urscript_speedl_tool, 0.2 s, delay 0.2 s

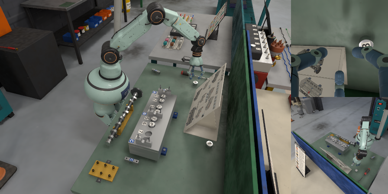R 331 836 1159, -1 97 -25, 83 15 54, 49, tips 0 -32 147, 29 16 147, -28 16 146. Base. Camera 945, -1 66 75, 100 2 0

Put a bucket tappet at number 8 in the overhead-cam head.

speedl(in_tool([0.034, 0.092, 0.055, 0.01, 0.00, 0.09]), a=5)
rq_move(168)
set_thumb([0.000, 0.000, 0.000])
set_index([0.000, 0.000, 0.000])
set_middle([0.000, 0.000, 0.000])
set_base([0.000, 0.000, 0.00])
